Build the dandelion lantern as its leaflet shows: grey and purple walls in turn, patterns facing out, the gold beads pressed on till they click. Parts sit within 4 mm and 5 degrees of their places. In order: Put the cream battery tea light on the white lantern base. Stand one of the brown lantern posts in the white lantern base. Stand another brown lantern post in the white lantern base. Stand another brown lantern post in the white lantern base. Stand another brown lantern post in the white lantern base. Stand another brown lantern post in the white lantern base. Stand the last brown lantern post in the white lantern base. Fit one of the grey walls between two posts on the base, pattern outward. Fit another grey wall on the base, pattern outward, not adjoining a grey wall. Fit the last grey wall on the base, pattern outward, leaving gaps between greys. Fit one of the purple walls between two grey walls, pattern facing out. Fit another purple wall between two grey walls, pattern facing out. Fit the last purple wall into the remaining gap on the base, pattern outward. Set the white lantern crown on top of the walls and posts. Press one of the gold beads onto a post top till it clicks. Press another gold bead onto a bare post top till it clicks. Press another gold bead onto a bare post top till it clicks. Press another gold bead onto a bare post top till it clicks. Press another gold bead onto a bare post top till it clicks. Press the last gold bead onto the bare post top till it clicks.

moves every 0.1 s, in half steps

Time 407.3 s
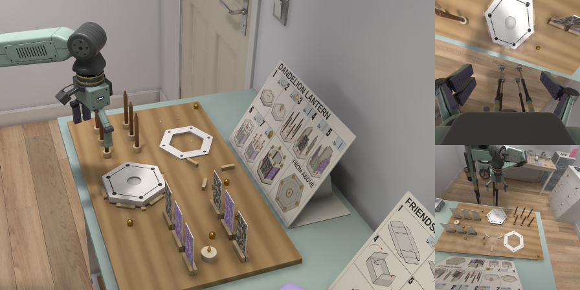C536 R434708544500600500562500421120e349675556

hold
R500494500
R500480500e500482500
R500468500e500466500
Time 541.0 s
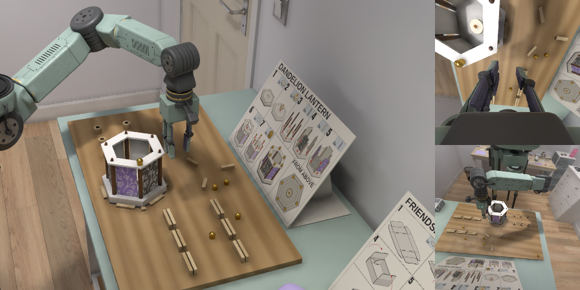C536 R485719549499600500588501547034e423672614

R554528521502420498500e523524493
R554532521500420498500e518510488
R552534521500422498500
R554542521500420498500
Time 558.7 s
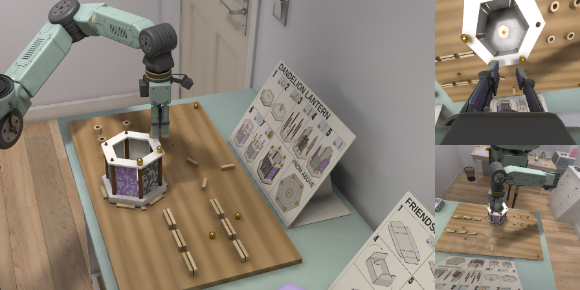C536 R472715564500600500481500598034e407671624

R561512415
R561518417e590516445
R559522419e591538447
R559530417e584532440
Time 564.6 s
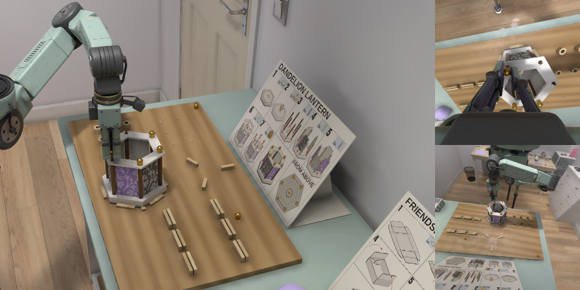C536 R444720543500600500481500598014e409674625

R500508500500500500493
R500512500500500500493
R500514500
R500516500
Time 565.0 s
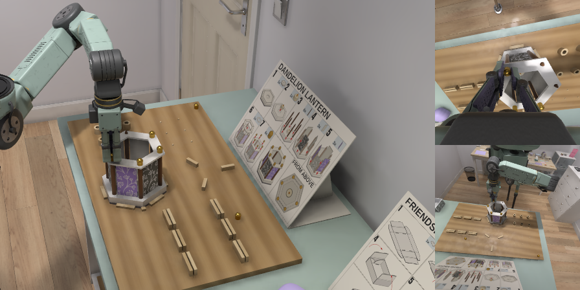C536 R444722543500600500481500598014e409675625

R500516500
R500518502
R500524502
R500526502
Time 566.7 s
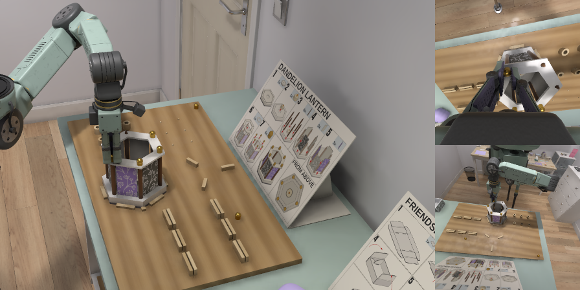C536 R444723543500600500481500598013e409675625

hold
R500502500500500500521
hold
hold
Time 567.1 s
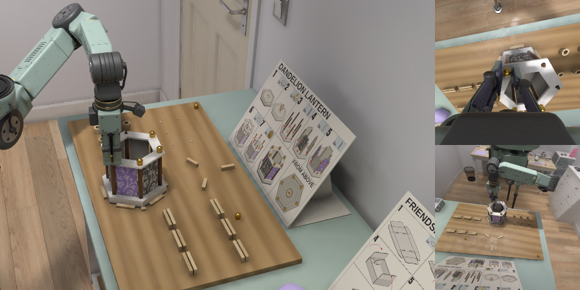C536 R444724543500600501481499598024e409675625

hold
hold
hold
R504486499
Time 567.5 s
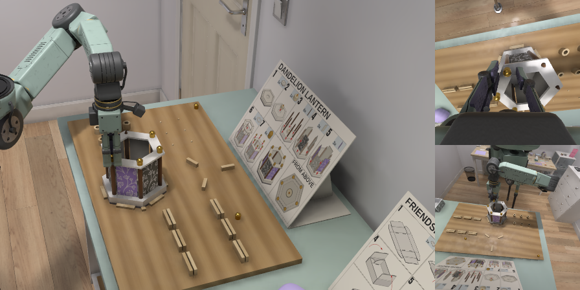C536 R444723543500600500481500598034e409675625

R512462498e509490491
R539458493500498500500
R578478490500494500500
R603498485500494500500
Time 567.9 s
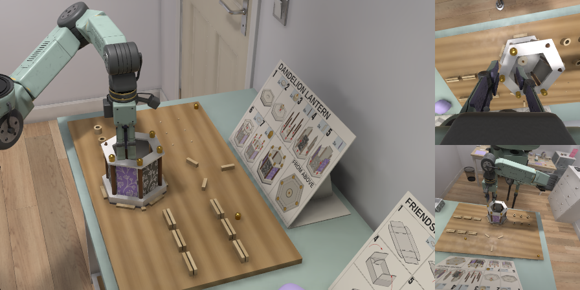C536 R453717542500600500479500598034e413672621

R609508481500494500500
R611514482500494498500
R609518483500494498500
R607524485500492498500
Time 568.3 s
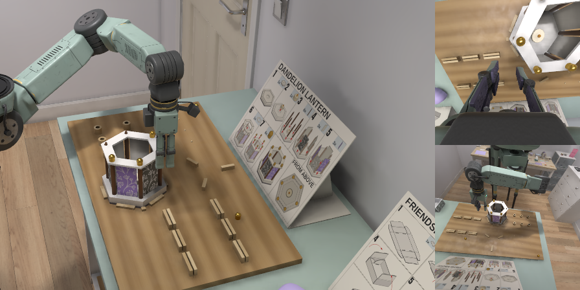C536 R476719538498600500474499597034e426673611

R609528483500492498500e558524453
R605532483500494496500
R603536485500494496500
R603542485500494498500
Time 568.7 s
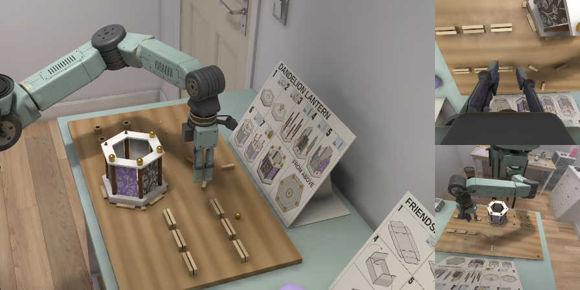C536 R502727534499600500468499595034e439678600

R599548484498494498500
R595558486499494496500
R584568486500496496500
R566572488500496498500
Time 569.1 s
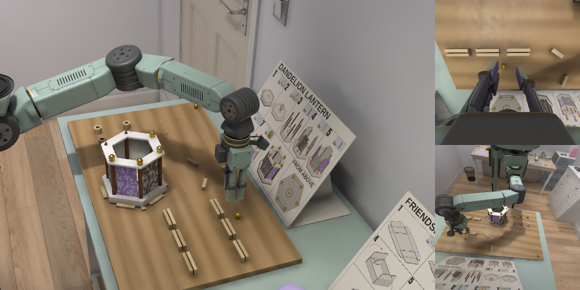C536 R521740531499600500465500594034e449686587

R539568493
R518550498
R506522501
hold
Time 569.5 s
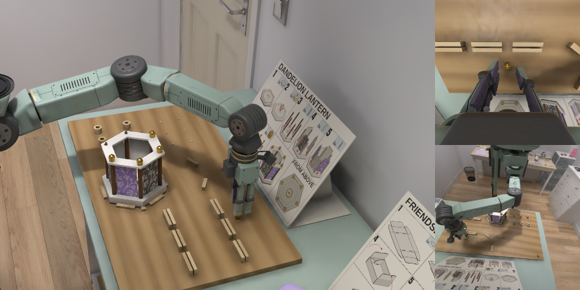C536 R525748531499600500464500593034e452691583

R500500500500500498500
hold
hold
R500514500500500500492
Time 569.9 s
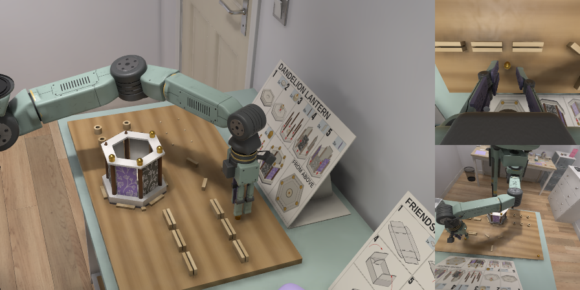C536 R525748531500600500464500593034e452691584

R500528500
R500534500
R500528500
R500522500
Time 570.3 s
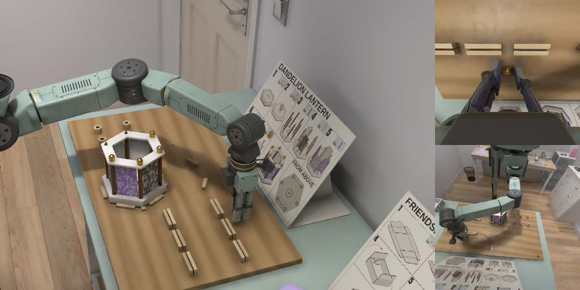C536 R525755531500600500464500593026e452694584

R500514500
hold
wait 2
R500500500500500500487
hold
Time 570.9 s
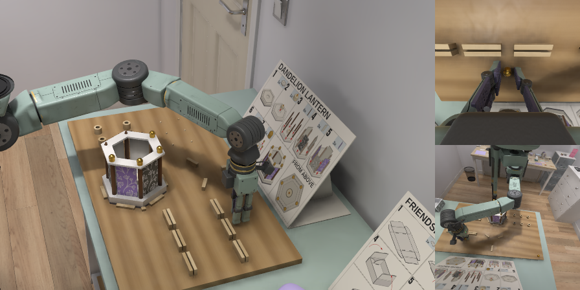C536 R525756531500600500464500593026e452695584

hold
hold
hold
R500500500500500500497
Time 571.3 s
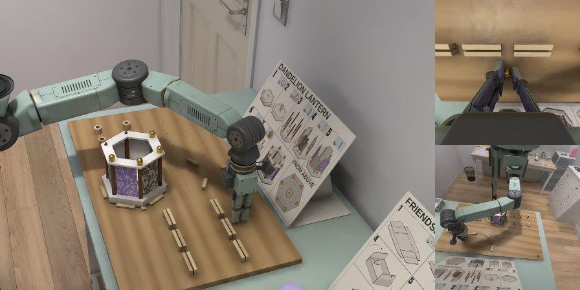C536 R525756531500600500464500593015e452695584

R500484500
R498458502500500500496
R487432506500500500508
R472416517
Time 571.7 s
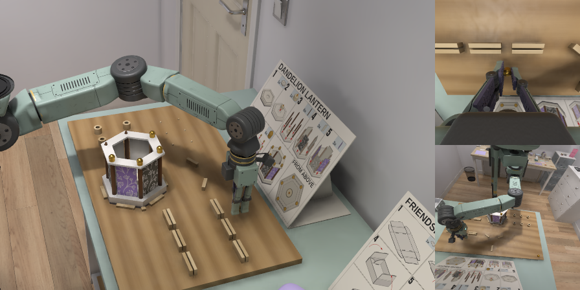C536 R524748531500600500464500593014e451691585

R457410525
R443418533
R433432538
R424438543
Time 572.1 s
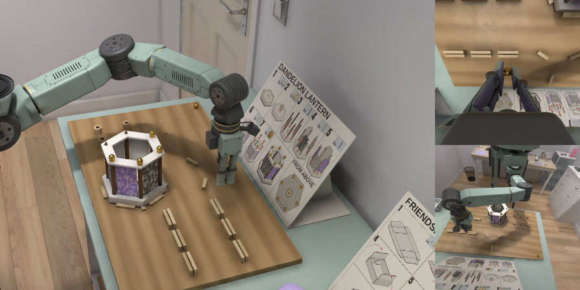C536 R512730538501600500464500593014e443680596

R420448544
R418452546e442478561
R415458548
R411464549
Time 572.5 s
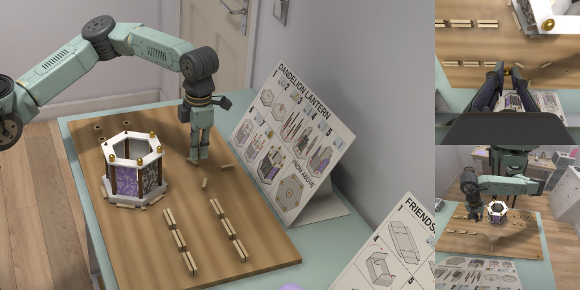C536 R495719548501600500464500593014e430675609

R411470549
R411474551
R411478551
R409482551
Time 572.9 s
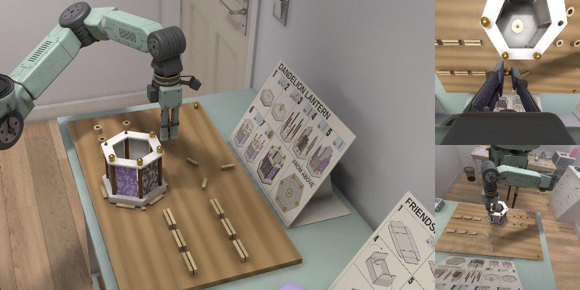C536 R475713559501600500464500593014e412672621

R407488553e415510548
R409496553e416520546
R415510548e418526540
R424526543e425532535
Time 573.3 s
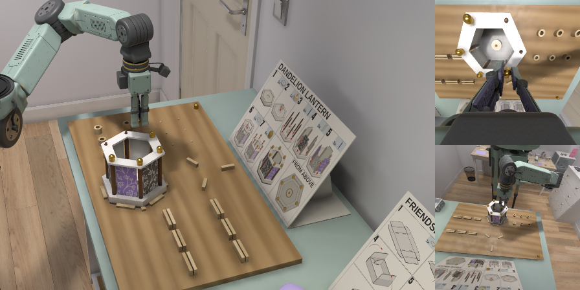C536 R456712570501600500464500593014e393675631

R446534529
R476534513
R494528503
R500514500
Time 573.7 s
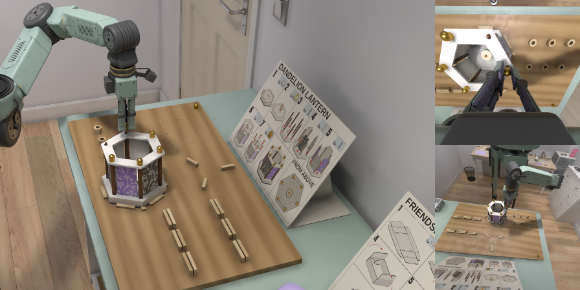C536 R448719574500600500464500593014e386680635

hold
hold
hold
R502504500500500500490
R502510500
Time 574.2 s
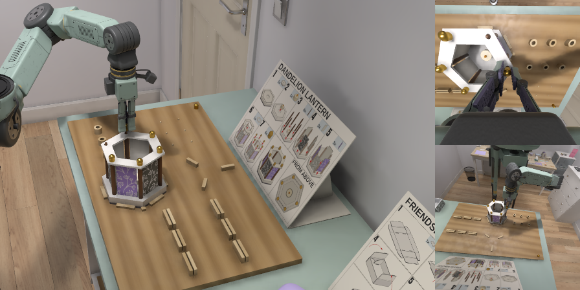C536 R448720574500600500464500593014e386681635

R500514500
R500516500
R500516500
R500516500
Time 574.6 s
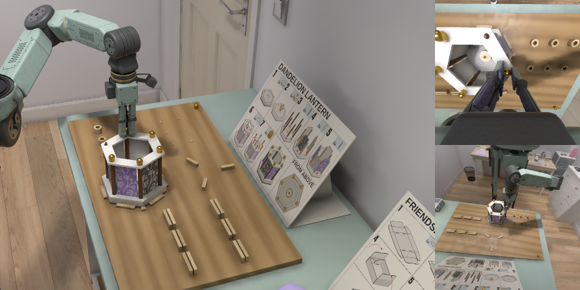C536 R449723574500600500464500593014e386682636

R500520500
R500526500
hold
R500522502
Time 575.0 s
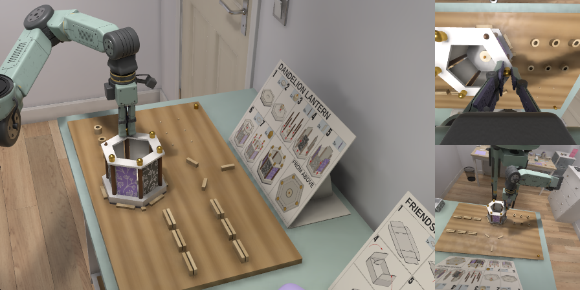C536 R449723574501600500464500593013e386682636

R500512502
R500502502
R500496500
R498492500
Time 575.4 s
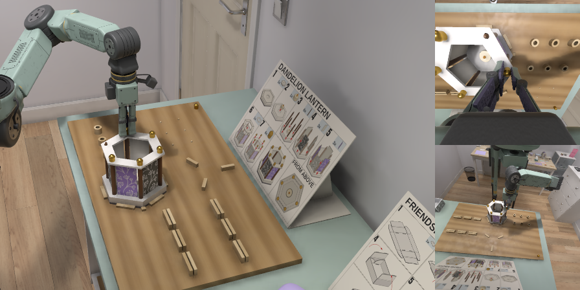C536 R449723574500600500464500593013e386682636

R498492500
R500496500
hold
hold
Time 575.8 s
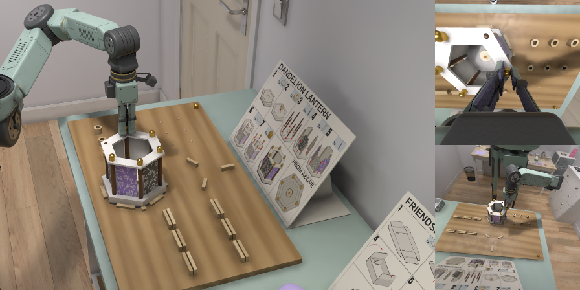C536 R449722574500600500464500593013e386681636

R500504500
R500510500
hold
hold
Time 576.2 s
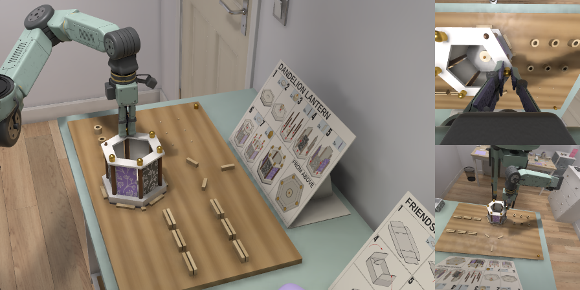C536 R449723574500600500464500593013e386682636

hold
hold
R500502500500500500521
hold
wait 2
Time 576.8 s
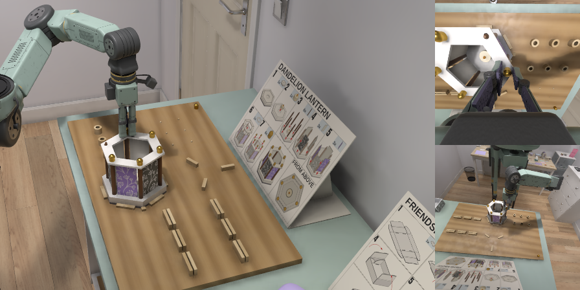C536 R449723574500600500464500593024e386682636

hold
hold
R500494500
R500472502
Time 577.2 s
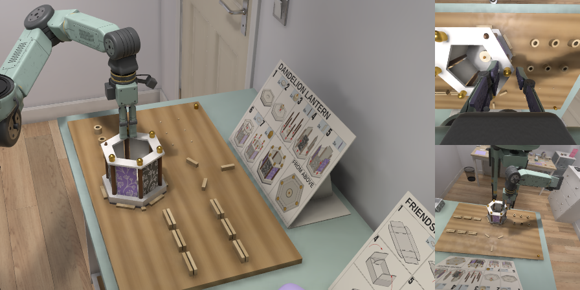C536 R449723574500600500464500593034e386682636

R505450511500504500500
R521456543500518500500e490486497
R539478575500530500500e486498502
R547498591500534500500e484498502
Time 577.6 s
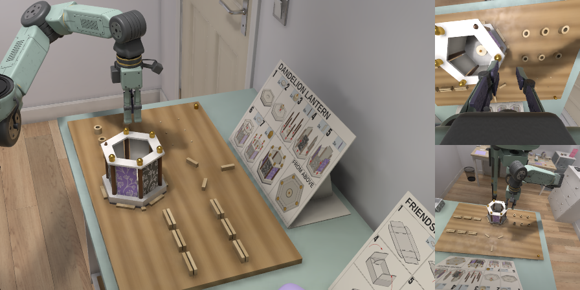C536 R453715583500600500476500597034e384679635

R547506593500536500500e488498500
R547510593502536500500e498508504
R547514593502536498500e500500500
R549518593502538498500e506504501
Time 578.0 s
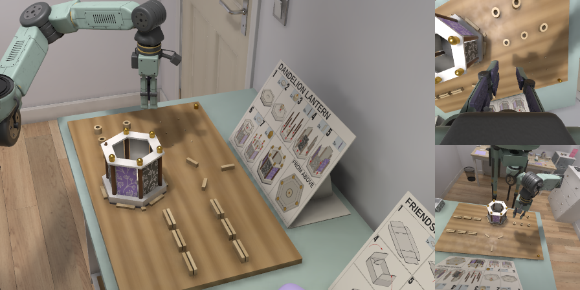C536 R462716600499600499499501600034e383680636

R547518593502538498500e518516502
R547522591500536498500e522522503
R547524591500536498500e521504497
R547528593502536498500e527502495
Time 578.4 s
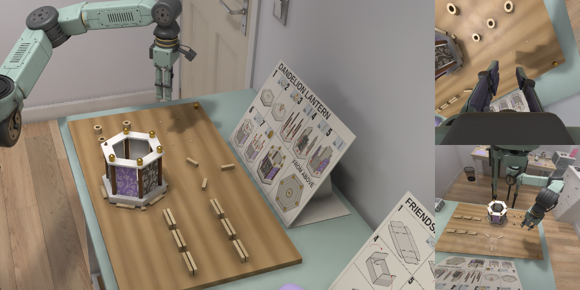C536 R472720620500600499527501596034e387682636

R549528593502536498500
R547534589502536498500
R545540588502536498500
R546544586502534498500
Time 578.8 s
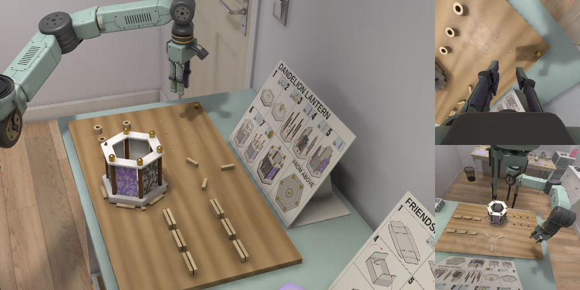C536 R482727640500600499552501586034e396687635

R544550584502534498500
R541560576502532498500
R538568567502526498500
R527566546502518498500
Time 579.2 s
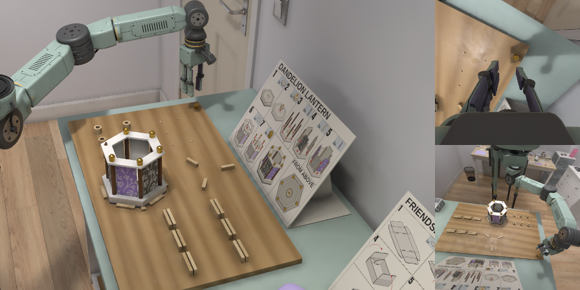C536 R491738658500600499571501571034e408694632

R515558524502510500500
R507534509
hold
R500500500502500498500
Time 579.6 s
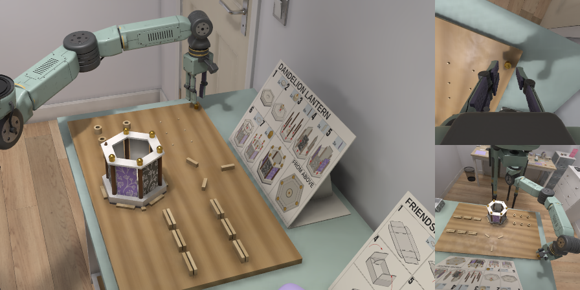C536 R494748663499600499575501566034e411698631

hold
hold
R500514500500500500492
R500528502
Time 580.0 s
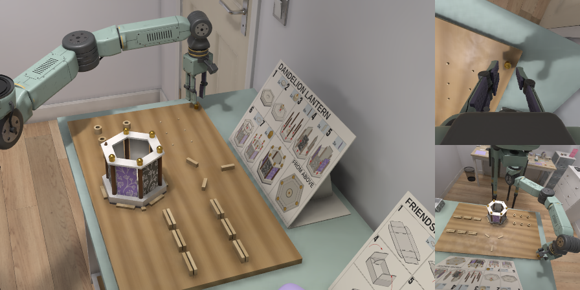C536 R494748663500600500575500566034e410698631

R500534502
R500530500
R500520500
R500512500
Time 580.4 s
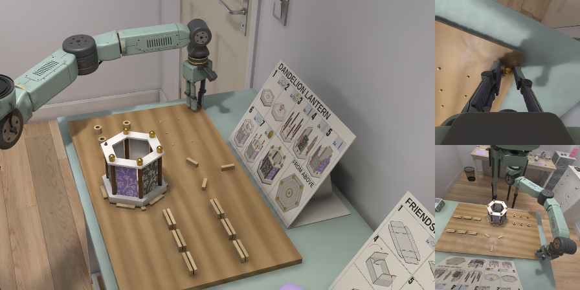C536 R494755663500600500575500566026e409701632

R500506500
hold
hold
R500500500500500500487
hold
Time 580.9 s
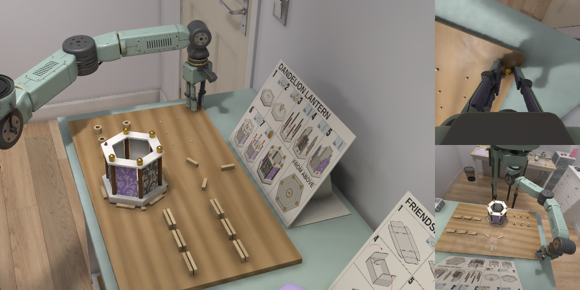C536 R494756663500600500575500566026e409702632

hold
hold
R500496500
R498472498
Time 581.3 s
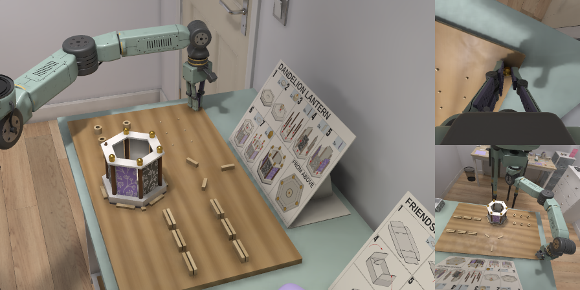C536 R494756663500600500575500566015e409702632

R495446489
R484428470
R472426450
R462432435
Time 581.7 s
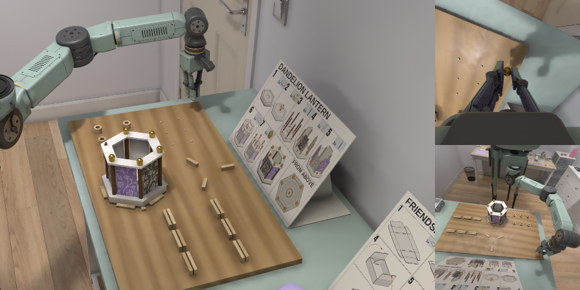C536 R491744658500600500575500566015e404694633

R459440424
R456450420
R452458413
R452464413
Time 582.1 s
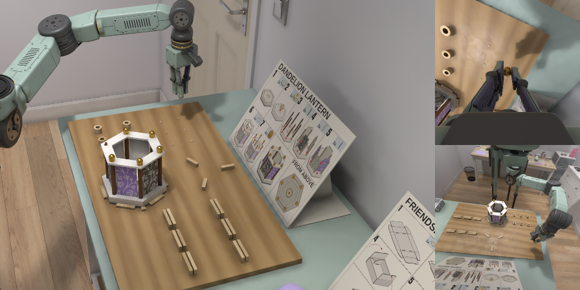C536 R481730639501600501575499566015e392688636

R452466413
R451468411
R451472409
R449474407
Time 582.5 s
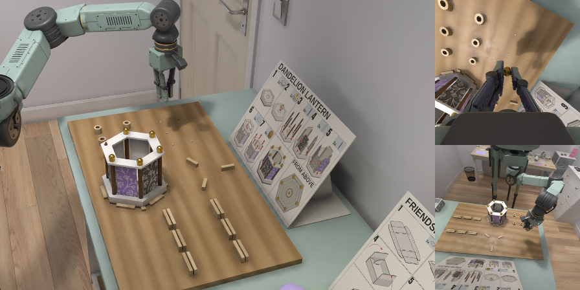C536 R471723620501600501575499566015e384683636

R449476407
R451478411
R449480407
R449482407
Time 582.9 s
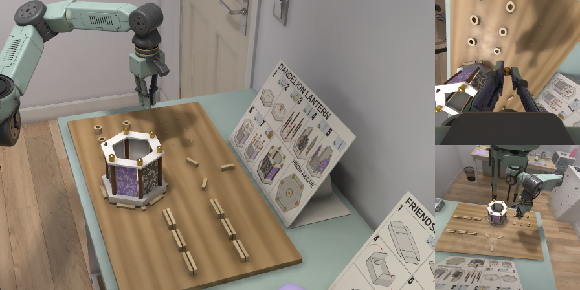C536 R461719603500600501575499566015e379678636

R451484409
R451486407
R449488405
R449490407
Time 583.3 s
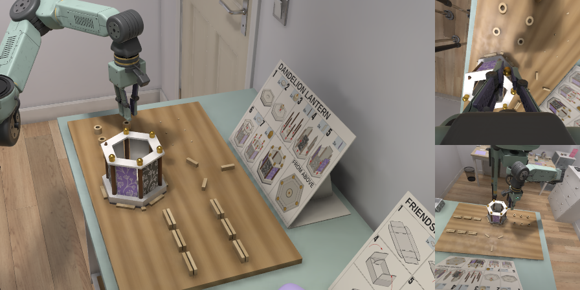C536 R450716583500600501575499566015e378673633

R449494405
R455502412e531496496
R459510424e544516502
R475522457e530518504
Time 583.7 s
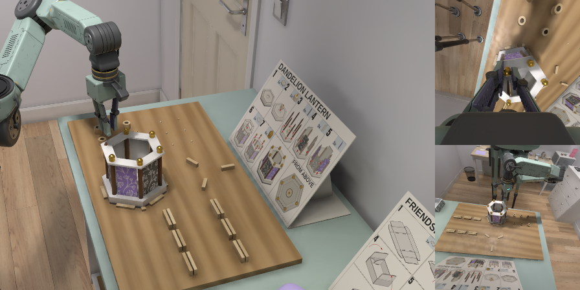C536 R438716562501600501575499566015e383670632

R490528483
R498518498
hold
hold
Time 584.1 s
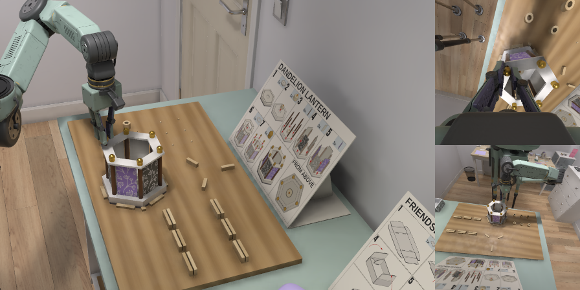C536 R437719560500600500575500566015e385672632

hold
R502506498500500500493
R502510498500500500493
R500514500500500500493
R500516500
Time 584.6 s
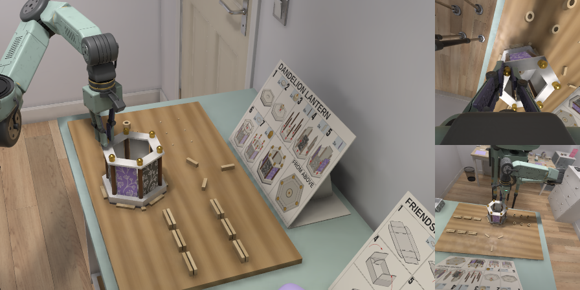C536 R437721560500600500575500566014e385673632

R500516500
R500516500
R500520500
R500524500
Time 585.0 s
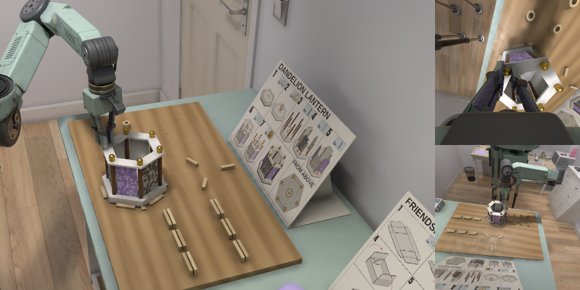C536 R437723560500600500575500566013e385673633

R500524500
R500520502
R498510502
R498500502
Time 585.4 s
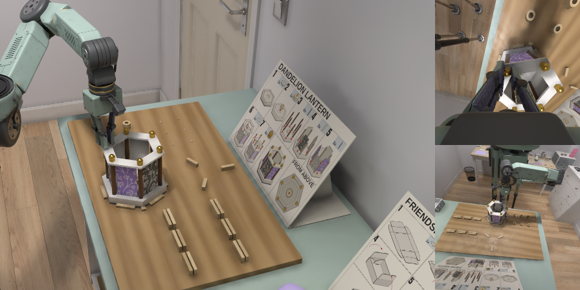C536 R437723560500600500575500566013e385674633

R500494500
R500490500
hold
R500496500
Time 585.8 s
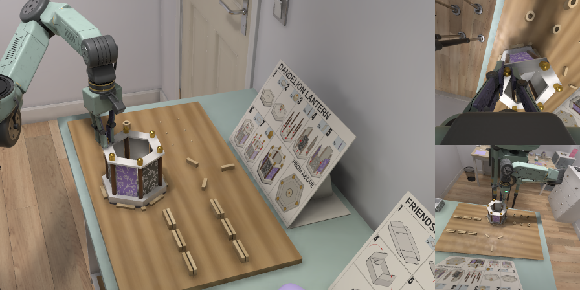C536 R437722560500600500575500566013e385673633

hold
hold
R498506500
R498512500
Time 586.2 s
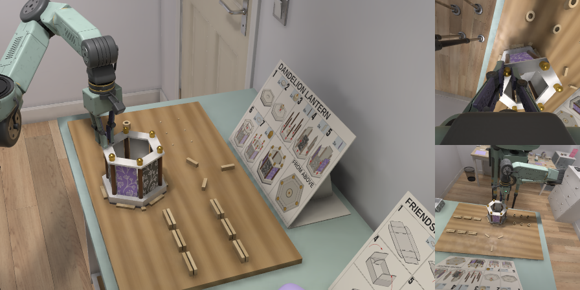C536 R437723560500600500575500566013e385673633

R500508500
hold
R500502500
hold
R500502500500500500537
